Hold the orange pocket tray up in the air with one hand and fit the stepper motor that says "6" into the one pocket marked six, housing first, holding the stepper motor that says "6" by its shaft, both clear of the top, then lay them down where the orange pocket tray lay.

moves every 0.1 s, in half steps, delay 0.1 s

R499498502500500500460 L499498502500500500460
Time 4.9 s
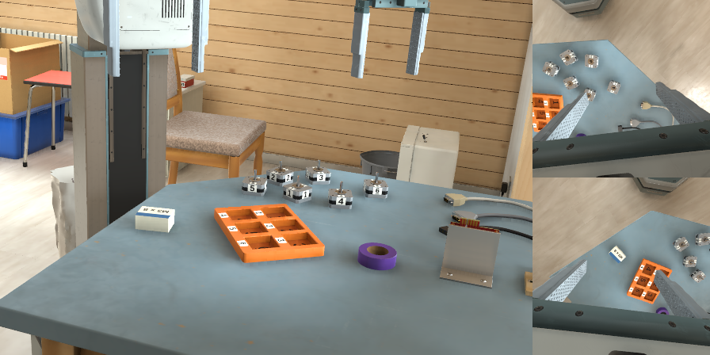C520 R463554514500600500585500553128e381497538 L562560577500600500585500553128e577504660

R501500503501502498500 L499498502500498500460
R503504504503508499500 L498500499500496500460
R509510505508516497500 L498504499500494500460
R517516506513524496500 L497506496500490500460
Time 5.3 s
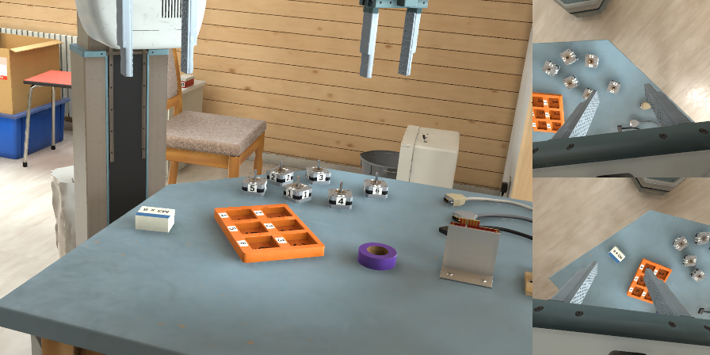C520 R463554514501600502587499550088e381497538 L562560577500600500584500555058e577504660

R523522507519530494500 L498510495500486500472
R528528508520536492500 L497512492500482500500
R529528508522540491500 L498514490500478500500
R531528509522540491500 L499516488500474500500
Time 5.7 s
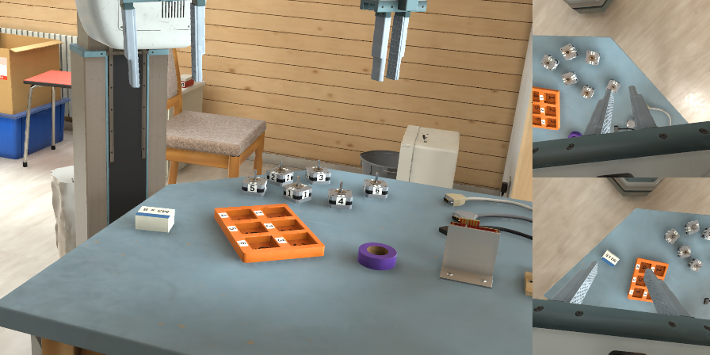C520 R467559515506599512594491532088e384501537 L562562575500600500578500562030e576505659

R531528509522540491500 L499518488498472499500
R532528508522540491500 L497518487498472499500
R532528508522540491500 L497518487498474499500
R532526508522540491500 L497518487500474500500
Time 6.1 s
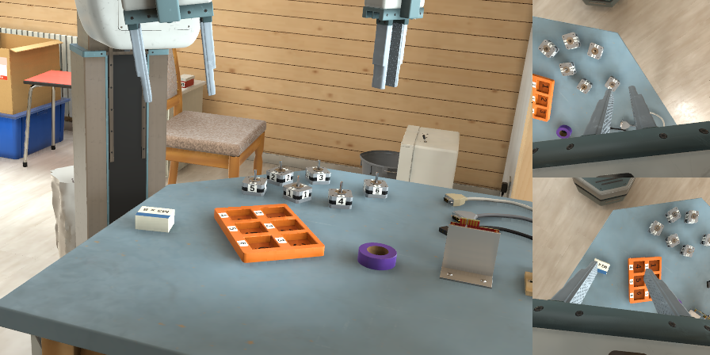C520 R474564516515596524598483505088e386507537 L562566573500600500566500575030e576507657

R532528508521540490500 L497518487500474500500
R532528508521540490500 L497518487500472500500
R531528505522540491500 L499518488500472500500
R531526505522542491500 L499518488500472500500
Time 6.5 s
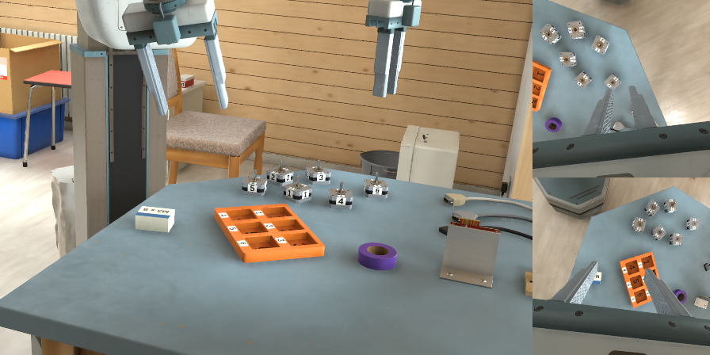C520 R478569517525592530596480483088e386512536 L562569570500600500555500583030e575508655

R532526503522542491500 L497518487500474500500
R533526506522540491500 L497518487498474499500
R533526506522540491500 L497518487498472499500e490508479
R533526506522540491500 L499518488498472499500e490506479
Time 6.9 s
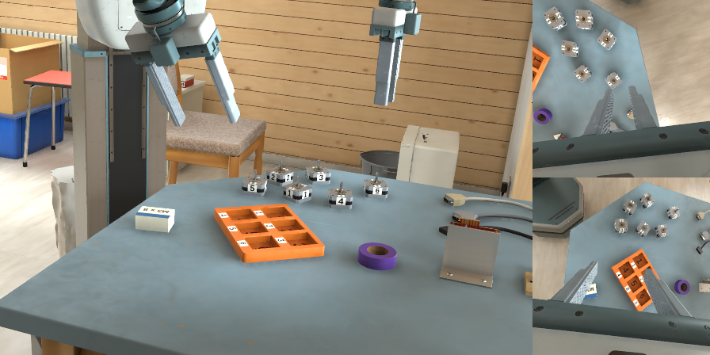C520 R484573517536586535589479458088e385518536 L562572568500600500542500591030e574510653

R534526504522540491500 L499522488500472500500e490510481
R534526504522540491500 L499524488500474500500e489512478
R533528501522540491500 L499530488500474500500
R533532501522542491500 L498532486500474500500
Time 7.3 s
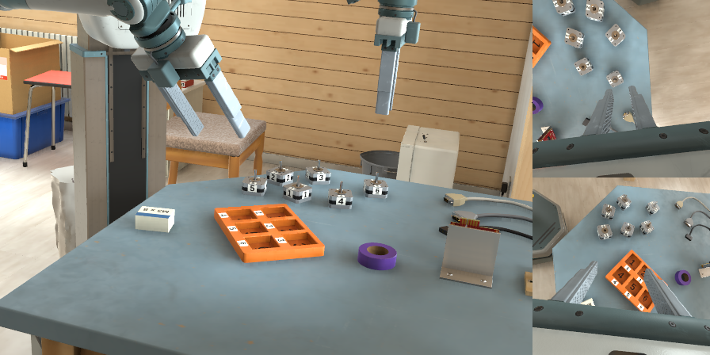C520 R490579518550579536574483434088e383524536 L562577565500600500525500597030e572511651

R533536501522540491500 L497540487498472499500
R533542501522540491500 L497544487498472499500
R531548500521540490500e489542503 L499552488498472499500
R531556500521542490500 L499558488500476500500
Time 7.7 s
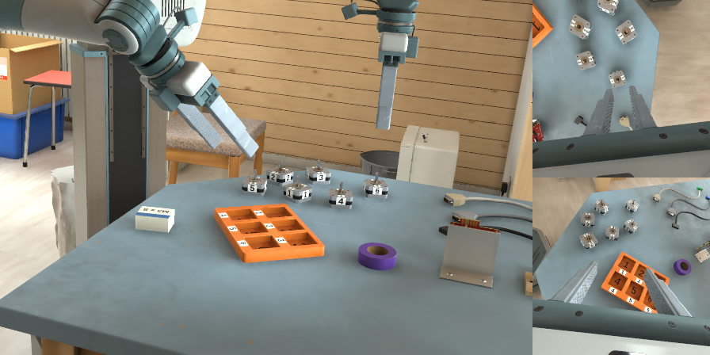C520 R495585517560573533558489419088e380531537 L562584563500600500511500599030e571515648

R531560500521540490500 L498556490500478500500
R530558500520538492500 L497550492500482500500e488526480
R525550499517532493500 L498540495498486499500
R518538500513524496500 L499528497498490499500
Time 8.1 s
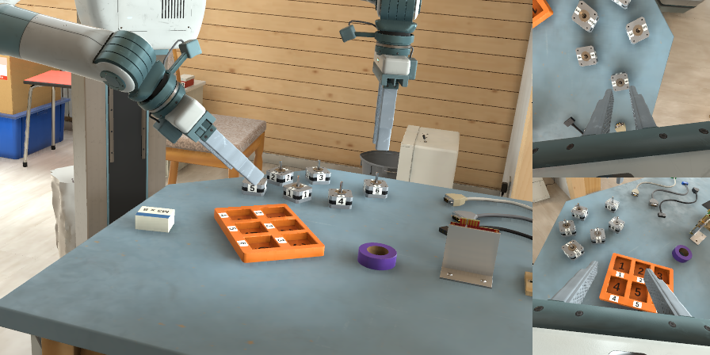C520 R501596517570566526537498407088e378538538 L562594561500600500499500600030e570520646

R511524501509516496500 L500514500
L499506502500496500500
hold
hold
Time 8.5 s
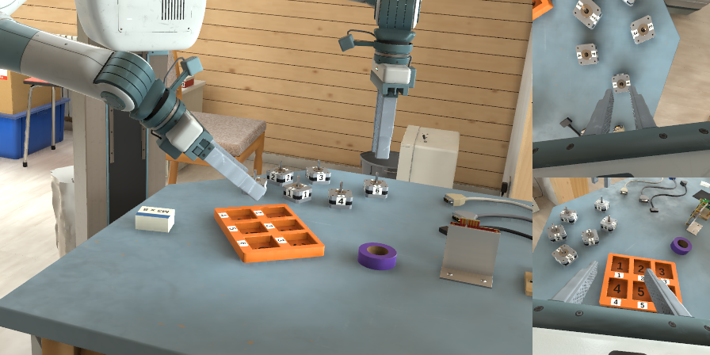C520 R502598517573564525532500405088e377541538 L562595561500600500497500600030e570521646

hold
hold
hold
R500496504 L498496504
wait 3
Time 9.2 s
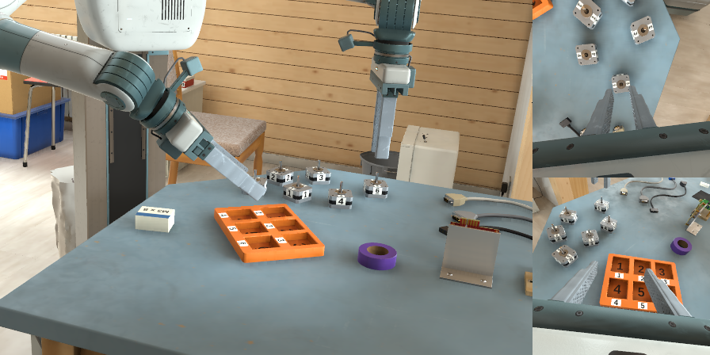C520 R502598517573564525532500405088e377541538 L561595561500600500497500600030e570521646

L501500503
R498508504 L501508503
R498520504 L501522503
R498540504 L501540503
R501554503 L501554503499500502500
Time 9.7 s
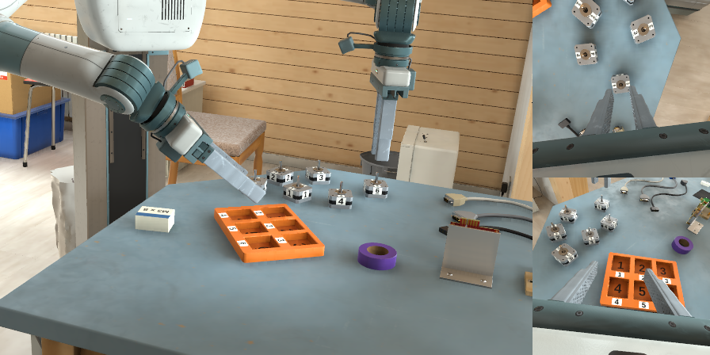C520 R502601517573564525532500405088e378542538 L562598561500600500497500600030e570523646

R501556503499500502500 L501556503
R501550503 L499550502
R501534503 L499538502
R499526502 L497526501
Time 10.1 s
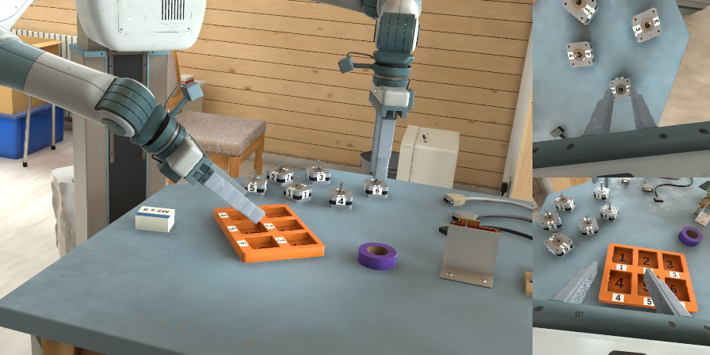C520 R502610517572565525532500405088e379547540 L562607561499600500497500600030e569528646

L499514502
hold
R499500502
hold
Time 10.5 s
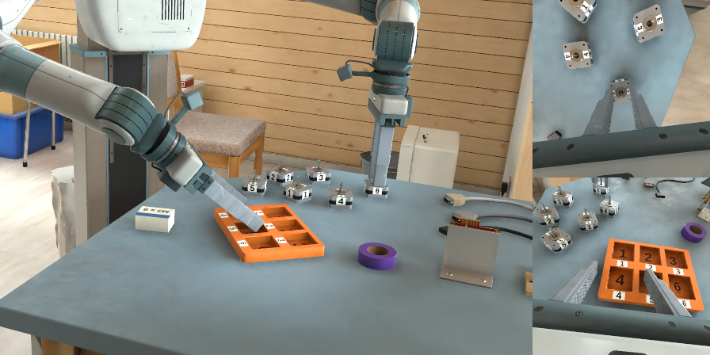C520 R502612517572565525532500405088e380548540 L562609561499600500497500600030e569529646

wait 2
R499498502500500500460 L499498502500500500470
R499496502500500500460
R499496502500500500460
R499496502500500500490
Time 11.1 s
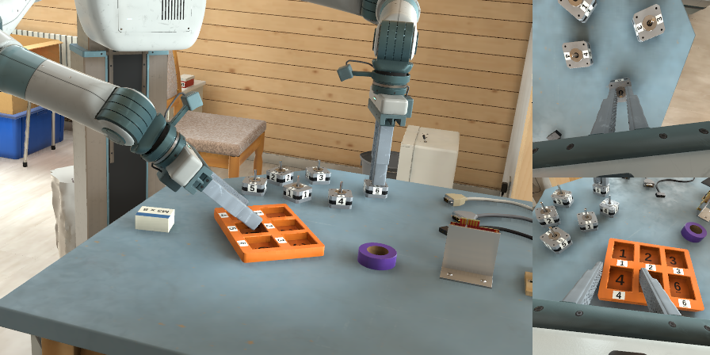C520 R502612517572565525532500405067e380549540 L562609561499600500497500600004e569529646

R499496502498500499490
R499498502498500499490
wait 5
R499486502 L497484501
R499472502 L494464499498502499500
R499446502 L488430496498504499500e498462495
R500424504 L485402494498506499500e497448489
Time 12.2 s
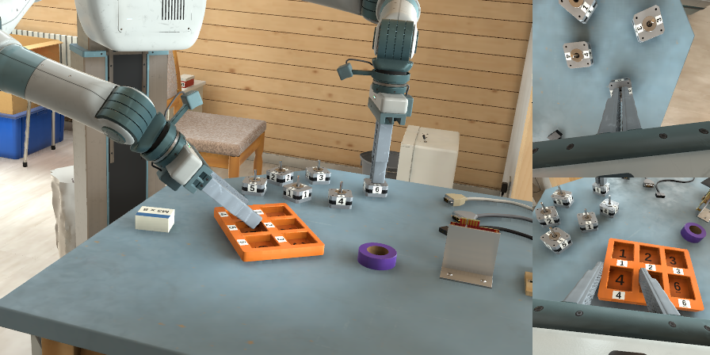C520 R502610517572565524532500405067e379547540 L561606561500600500497500600004e569527646

R498408508500498500500 L478380491500510500500e491438482
R497406519500494500500 L467374485502516501500e482436475
R497416537501486498500 L448380473502524501500
R497432559501478498500 L430396461500532500500
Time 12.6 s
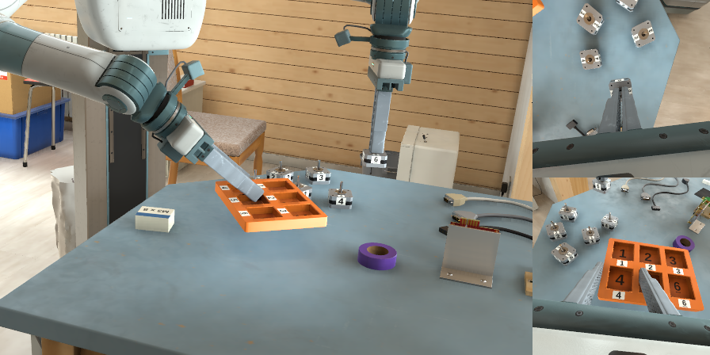C520 R502596519572565525534500406067e377539538 L558588559500600499504501600004e568516644

R495458579501470498500 L416424454500540500500
R493478587500468500500 L408450448500544500500
R493490591500466500500 L404472446500548500500
R492496593500466500500e518504500 L402482445500548500500e431492428
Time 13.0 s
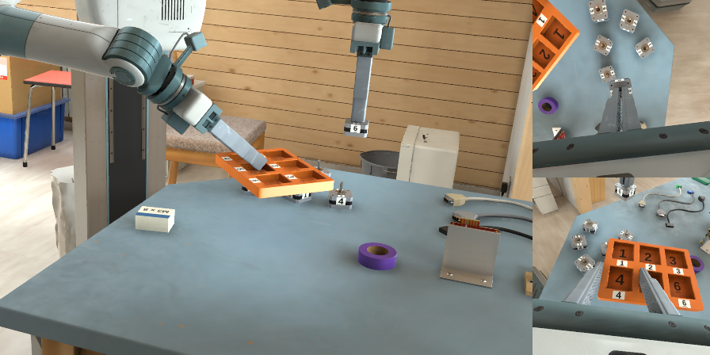C520 R501589530567565537548500412067e377538537 L544576551499600500526500597004e559511634

R492498593500466500500e520504501 L402488445498548499500e428494431
R491498592498466499500e522504500 L404490446498546499500e426494435
R493498588498466499500e524506501 L407498450498544499500
R493496584500468500500 L416506454500540500500
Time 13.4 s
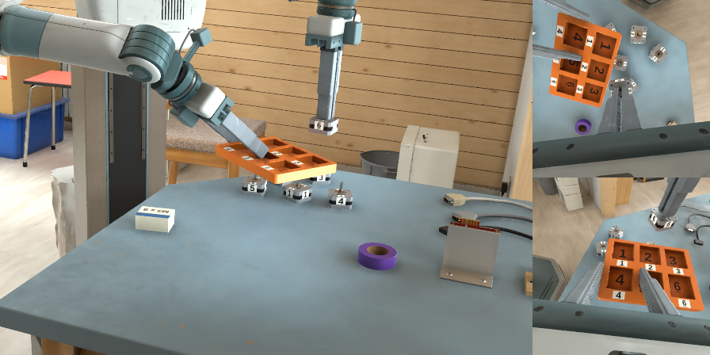C520 R500589547557565550566499425067e379538537 L526574540500600500554500584004e548510623

R494496569500474500500 L437520465500532500500
R495496549500482500500 L459526479500520500500
R496496529 L481522493498510499500
hold
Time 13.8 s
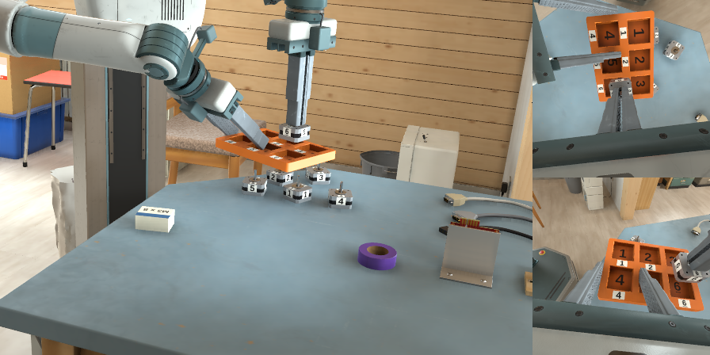C520 R499589556551565556574500433067e382538538 L518577535500600501565499576004e541512618

R501498507501498498500 L499502502
hold
hold
hold
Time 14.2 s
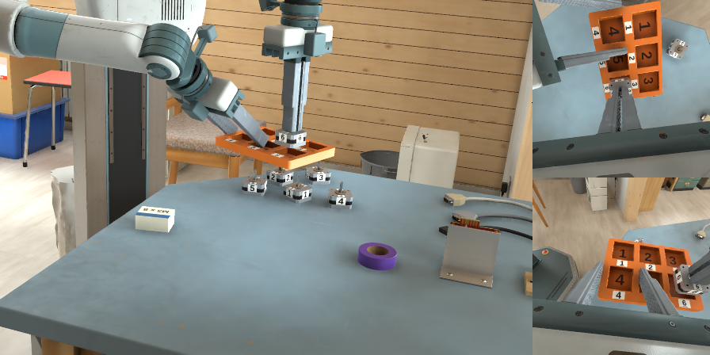C520 R499589557550564558575500434067e382539538 L518579535500600500566500575004e541513618

L498506504499500502500
L498516504499502502500
L499522502
L501520503
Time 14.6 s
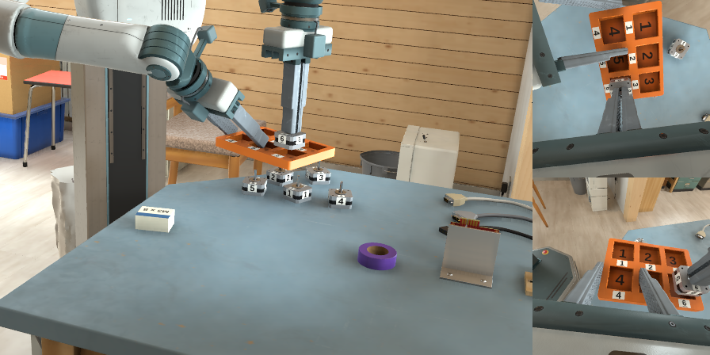C520 R499590557551564558575500434067e382539538 L517580535499600500566500575004e541514618

L501518503
L500516504
L500516504
L501514503
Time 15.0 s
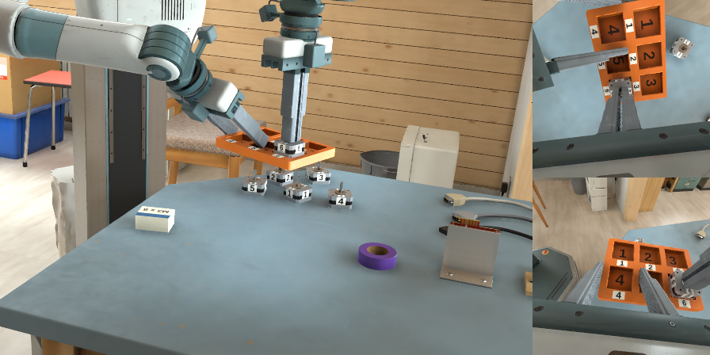C520 R499590557551564558575500434067e382539538 L517584535499600500566500575004e541516618

hold
hold
hold
hold
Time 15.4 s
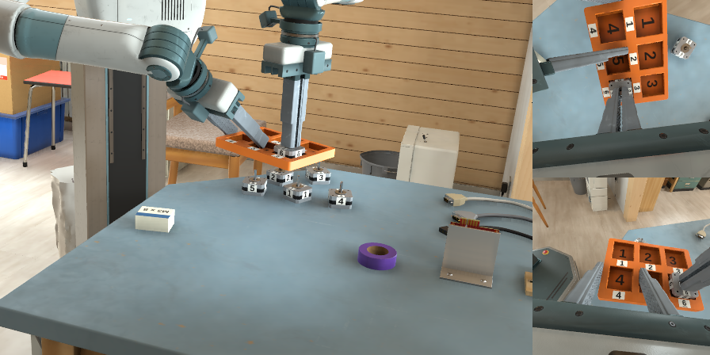C520 R499590557550564558575500434067e382539538 L518586535499600500566500575004e541517618

L498498504500500500518
hold
hold
hold
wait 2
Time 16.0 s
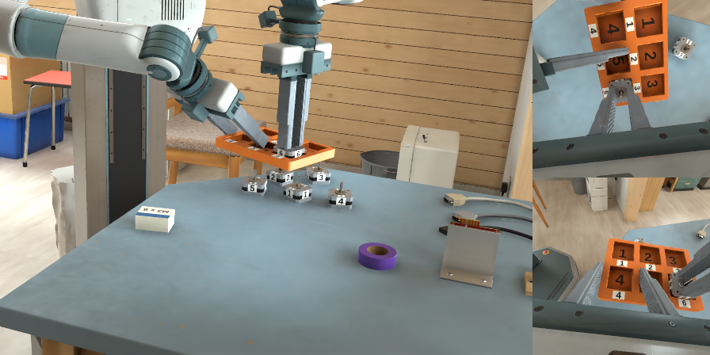C520 R499590557550564558575500434067e382539538 L517586535499600500566500575022e541517617

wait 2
L501486503
L502470505
L502444510e502468505
R500496500 L503426520
R501496489498506499500 L510430550
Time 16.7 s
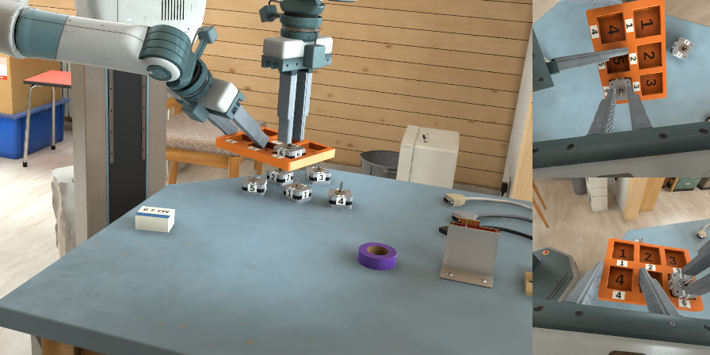C520 R499590557550564558575500434067e382539538 L517581535499600500566500575022e542513618

R502498474498512499500 L517444581
R506500449498520499500 L519466602
R508504428498528499500 L521478603
R507506412498534499500 L517486585
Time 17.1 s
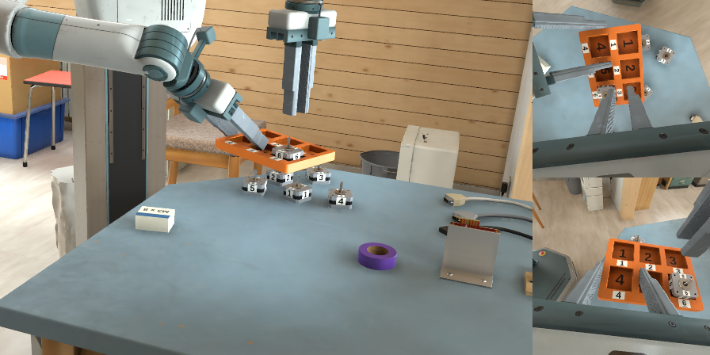C520 R500590552554565554570500429067e381539538 L520572547500600499566501575022e554509628

R508506403498538499500 L511492562
R506506402499538497500 L504496536
R507506400499540497500 L502498519
R507512400499540497500e496500500
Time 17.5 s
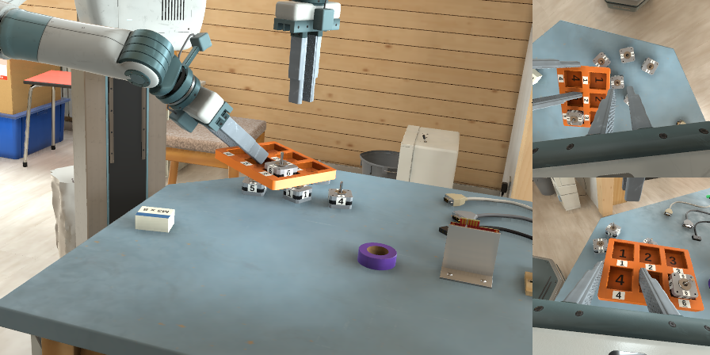C520 R501592533565564540552501414067e378539538 L522571557500600500566501575022e559509634

R507520404498538499500
R505542421498530499500
R504564444498522499500
R502576470
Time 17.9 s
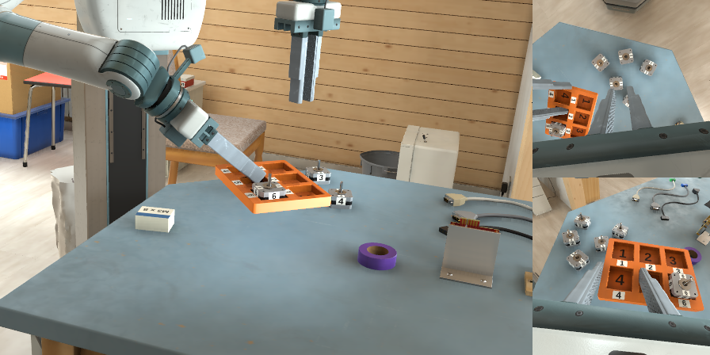C520 R502596520571564528536501407067e378541538 L522571557499600500566500575022e559509634

R500574487
R499554497
R501538503
R501522503
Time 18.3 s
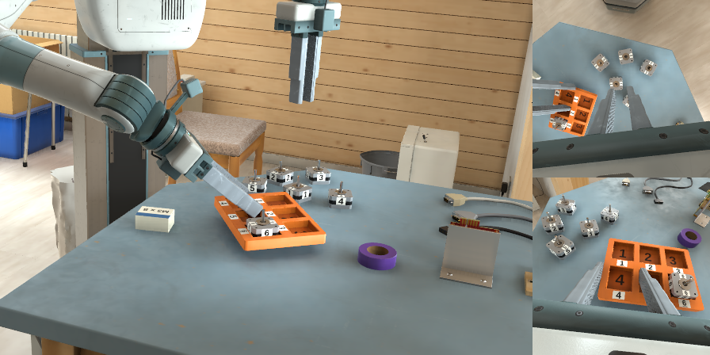C520 R502609517572564526533501406067e380547540 L522571557499600500566500575022e559509634

R500518504
hold
R499504502496502500500
hold
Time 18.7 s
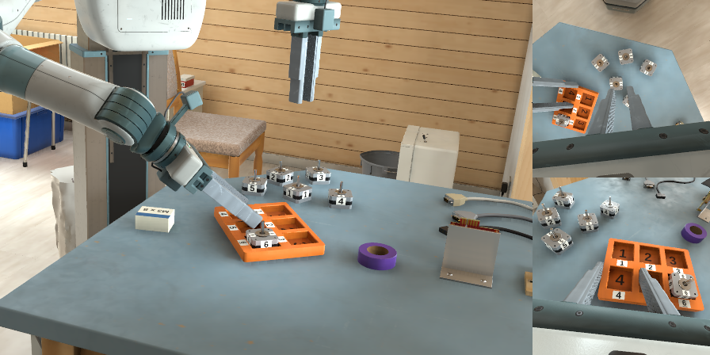C520 R502612517572564525533500405067e380549540 L522571557499600500566500575022e559509634

R499496502498500499500
hold
hold
hold
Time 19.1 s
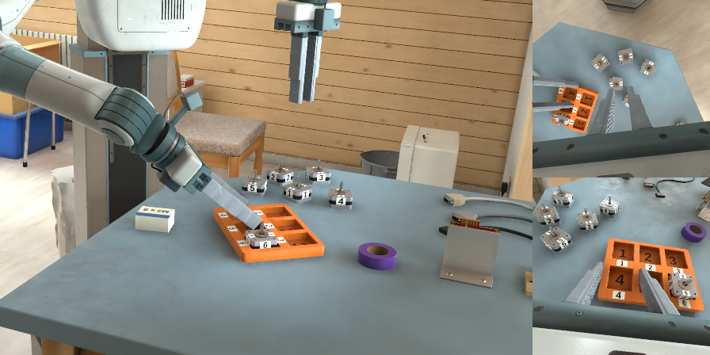C520 R502612517572564525533500405067e380549540 L522571557499600500566500575022e559509634

R500498504500500500515
hold
hold
R499500502
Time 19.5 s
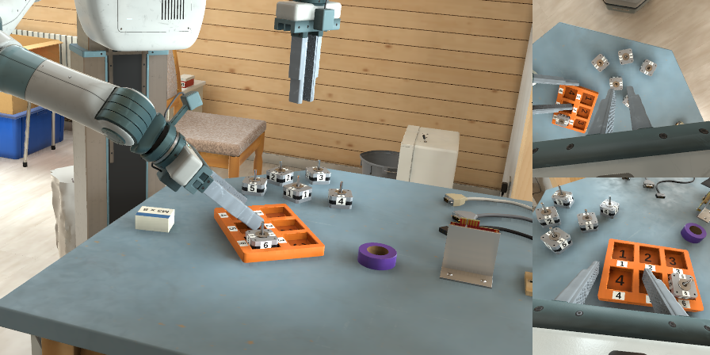C520 R502612517572564525533500405082e380549540 L522571557499600500566500575022e559509634

hold
hold
hold
R499482502
R498462504
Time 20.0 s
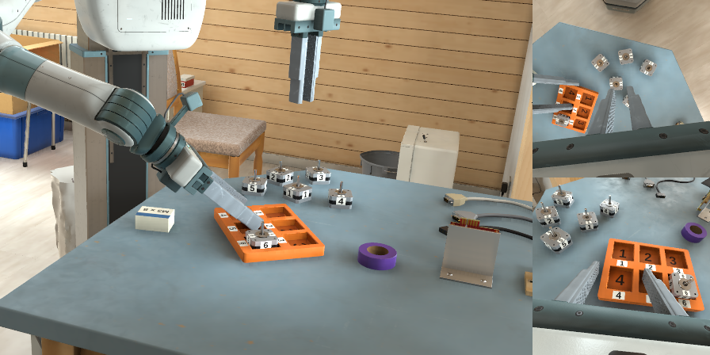C520 R502612517572564525533500405082e380549540 L522571557499600500566500575022e559509634

R493428505
R486402511
R467390517
R450394526
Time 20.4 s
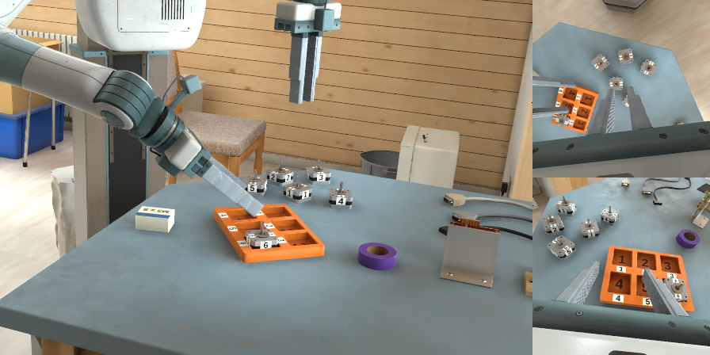C520 R500598518572564525532500405082e375541538 L522571557499600500566500575022e559509634

R446418526e439450496
R454442524
R472468515
hold
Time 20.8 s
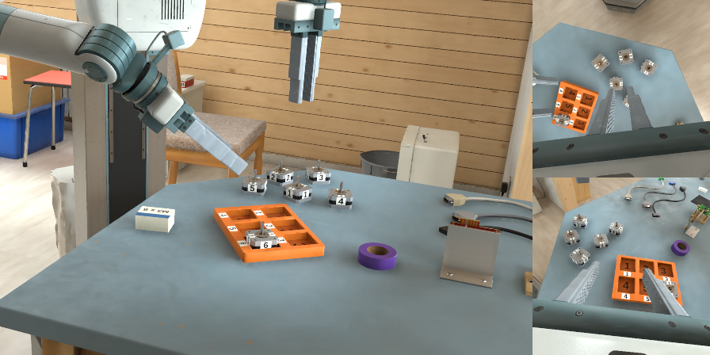C520 R493588521572564524532500405082e365533538 L522571557499600500566500575022e559509634

hold
hold
hold
hold
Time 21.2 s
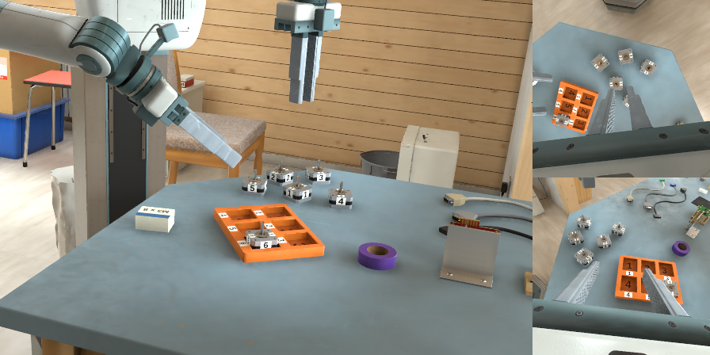C520 R492587522572564525533500405082e365533538 L522571557499600500566500575022e559509634

hold
hold
hold
hold
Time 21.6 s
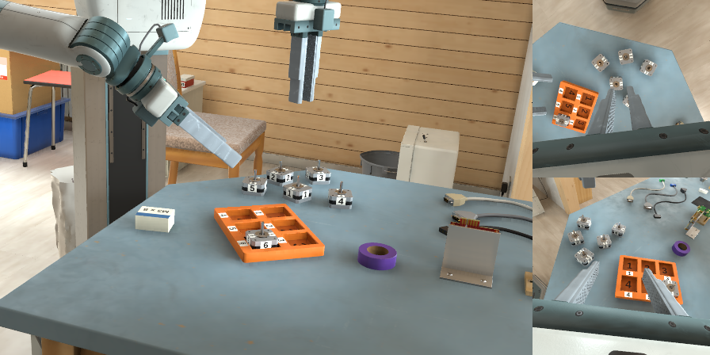C520 R492587522572564525533500405082e365533538 L522571557499600500566500575022e559509634

hold
hold
hold
hold
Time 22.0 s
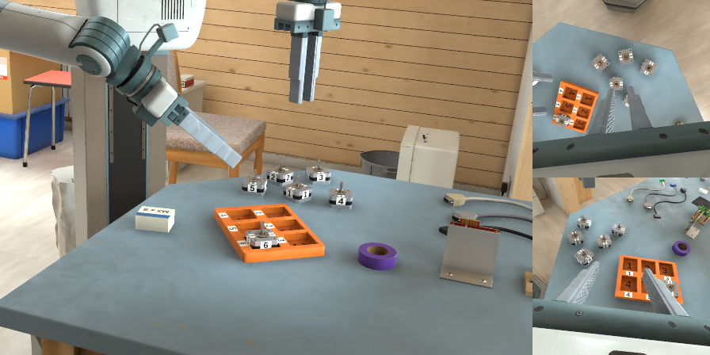C520 R492587522572564525533500405082e365533538 L522571557499600500566500575022e559509634

done
